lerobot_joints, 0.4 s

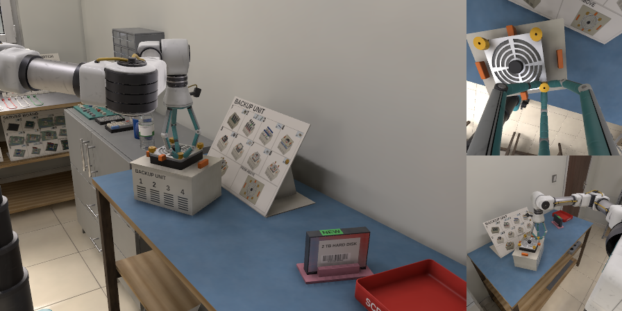R joints 83 53 -83 120 86 -93 166, 516 -211 998, 0 0 -100, -18 -98 0, 16, tips 0 -15 199, 13 8 199, -12 7 198. Torso joints 416. Base. Camera -35 -1371 1463, 50 79 -35, 85 -53 1
{"j1.pos": 83.0, "j2.pos": 53.1, "j3.pos": -83.0, "j4.pos": 119.6, "j5.pos": 86.0, "j6.pos": -93.2, "j7.pos": 166.3, "grip.pos": 9, "thumb_x.pos": 0.0, "thumb_y.pos": -14.8, "thumb_z.pos": 198.8, "index_x.pos": 13.0, "index_y.pos": 7.6, "index_z.pos": 198.6, "middle_x.pos": -12.1, "middle_y.pos": 6.5, "middle_z.pos": 198.0, "t1.pos": 415.7, "forward.pos": 0.0, "left.pos": 0.0, "turn_left.pos": 0.0}

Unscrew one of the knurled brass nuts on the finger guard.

{"j1.pos": 83.1, "j2.pos": 53.1, "j3.pos": -83.1, "j4.pos": 119.5, "j5.pos": 86.1, "j6.pos": -93.1, "j7.pos": 126.9, "grip.pos": 0, "thumb_x.pos": 0.0, "thumb_y.pos": -2.4, "thumb_z.pos": 194.5, "index_x.pos": -3.3, "index_y.pos": -2.1, "index_z.pos": 192.6, "middle_x.pos": 2.8, "middle_y.pos": -0.8, "middle_z.pos": 193.0, "t1.pos": 416.0, "forward.pos": 0.0, "left.pos": 0.0, "turn_left.pos": 0.0}
